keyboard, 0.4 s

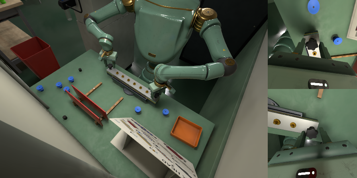R -159 697 708, -1 100 0, -98 -1 21, 48. L 155 697 456, -1 100 0, -88 -1 -48, 48. Base. Camera 1657, 2 81 58, 100 -2 0

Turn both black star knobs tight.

R> q27 L> q27
